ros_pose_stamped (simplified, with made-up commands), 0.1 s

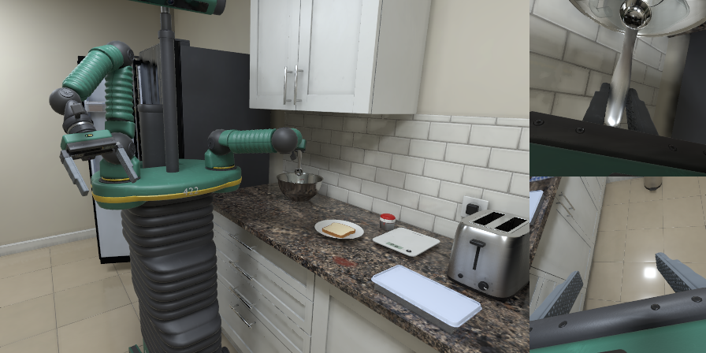R 383 -278 1230, 64 23 -73, 27 -96 -7, 110. L -10 706 1193, -52 78 -36, -84 -55 2, 26. Base. Camera 1200 -400 1429, -79 57 -23, 58 81 2
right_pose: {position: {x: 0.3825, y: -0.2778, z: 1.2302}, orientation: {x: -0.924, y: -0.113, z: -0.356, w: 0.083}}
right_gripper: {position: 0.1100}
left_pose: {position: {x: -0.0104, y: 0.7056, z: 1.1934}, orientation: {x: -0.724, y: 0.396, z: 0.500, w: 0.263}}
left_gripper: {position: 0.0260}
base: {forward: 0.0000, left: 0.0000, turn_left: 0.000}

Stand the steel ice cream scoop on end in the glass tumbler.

right_pose: {position: {x: 0.3824, y: -0.2777, z: 1.2302}, orientation: {x: -0.924, y: -0.113, z: -0.356, w: 0.083}}
left_pose: {position: {x: -0.0272, y: 0.7188, z: 1.1713}, orientation: {x: -0.729, y: 0.418, z: 0.477, w: 0.257}}
left_gripper: {position: 0.0000}
base: {forward: -0.0001, left: 0.0000, turn_left: 0.000}
